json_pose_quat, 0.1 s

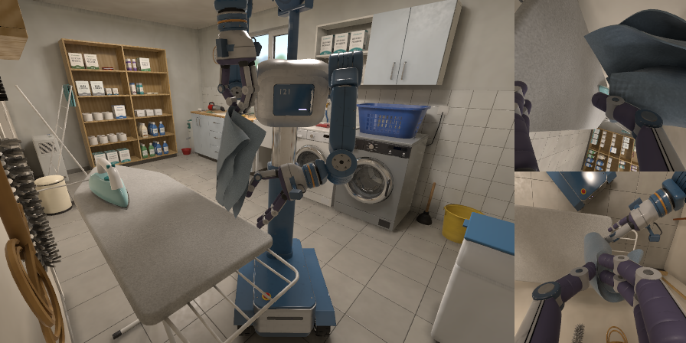R 602 -181 1251, -8 5 -100, 58 82 0, 0, tips 0 -11 146, 12 6 147, -12 6 147. L 606 -162 1037, -3 -95 -31, -2 -31 95, 72, tips 0 -1 140, 12 -90 138, -12 -90 138. Camera 1152 -136 1296, -94 -1 -34, -1 100 0
{"right": {"position": [0.602, -0.181, 1.251], "rotation": [0.044, -0.304, -0.952, -0.012], "gripper": 0.000, "thumb": [0.000, -0.011, 0.146], "index": [0.012, 0.006, 0.147], "middle": [-0.012, 0.006, 0.147]}, "left": {"position": [0.606, -0.162, 1.037], "rotation": [0.586, 0.810, -0.016, -0.008], "gripper": 0.072, "thumb": [0.000, -0.001, 0.140], "index": [0.012, -0.090, 0.138], "middle": [-0.012, -0.090, 0.138]}}

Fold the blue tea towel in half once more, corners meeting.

{"right": {"thumb": [0.000, 0.016, 0.131], "index": [0.012, -0.014, 0.137], "middle": [-0.012, -0.014, 0.136]}, "left": {"gripper": 0.071, "index": [0.012, -0.090, 0.139], "middle": [-0.012, -0.090, 0.139]}}
